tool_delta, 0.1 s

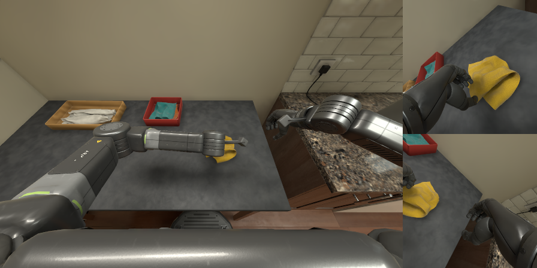R 280 419 327, 0 100 0, -14 0 99, 34, tips 15 22 124, 21 71 125, 4 71 125, -12 71 121, -27 74 109. L 46 537 327, 0 100 0, 5 0 -100, 34, tips 15 -23 124, 21 -71 125, 4 -72 125, -13 -72 121, -27 -75 109. Base. Head 0 53. Camera 592, 0 80 60, 100 0 0

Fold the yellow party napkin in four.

R500500500500500500500t500500500i500500500m500500500r500500500l500500500 L500505512500500490501t500501500i500500500m500500500r500500500l500500500 B500500500
